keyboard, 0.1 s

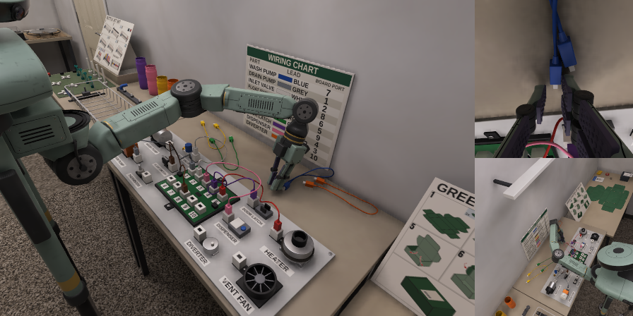R 135 557 678, -29 94 -18, 53 0 -85, 18. Base. Camera 1450, 2 57 82, 100 -3 0

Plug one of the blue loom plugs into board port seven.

> d3 w1 z10
